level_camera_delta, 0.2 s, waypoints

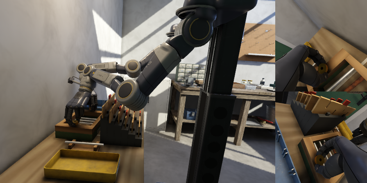R -246 288 820, 0 100 0, 56 0 -83, 21, tips 14 28 124, 24 64 125, 6 65 125, -10 43 56, -22 42 51. L -262 288 620, 0 100 0, 27 0 96, 22, tips 15 -28 124, 24 -65 125, 7 -65 125, -10 -42 56, -22 -42 51. Base. Camera 369, 1 21 98, 100 -7 0

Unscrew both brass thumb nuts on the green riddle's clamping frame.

R500500501500500500485t501508498i499496499m500495498r500500500l501499501 L500499500500500500485t501494499i499504499m500502499r500500500l500500500 B500500500
